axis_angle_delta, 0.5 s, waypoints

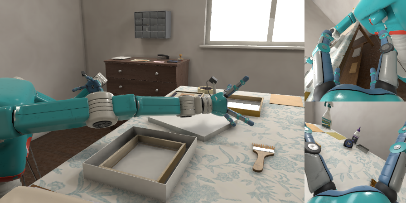R 878 -392 111, 96 -29 3, -25 -89 -37, 126, tips 0 -105 99, 104 0 100, 0 104 100, -104 0 100. L 404 197 60, -42 -90 -7, -91 41 10, 126, tips 0 73 123, 73 0 123, 0 -73 123, -73 0 123. Camera 284 -1045 361, 34 90 -28, 94 -35 -1

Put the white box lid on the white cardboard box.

right position: -0.3 3.5 0.0; rotation: -0.08 -0.04 1.00 2.3; thumb: 0.0 -0.1 -0.1; index: 0.1 0.0 -0.2; middle: 0.0 0.2 -0.2; ring: -0.2 0.0 -0.3
left position: 0.0 0.0 0.0; rotation: -0.75 -0.59 -0.31 0.1
